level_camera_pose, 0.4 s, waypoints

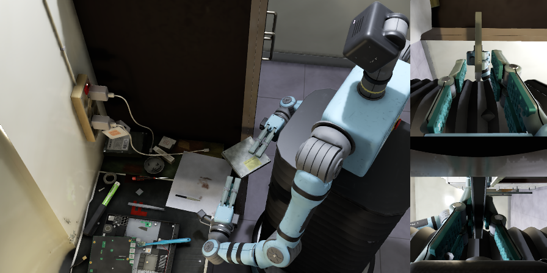R 149 1483 910, -56 0 -83, 0 100 -1, 11. L 67 1482 784, 27 0 96, -1 -100 0, 34. Camera 2258, -1 83 55, 100 2 0
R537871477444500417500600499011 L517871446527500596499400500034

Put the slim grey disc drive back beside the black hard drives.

R537870477444500417500600499000 L517870446527500596499400501034
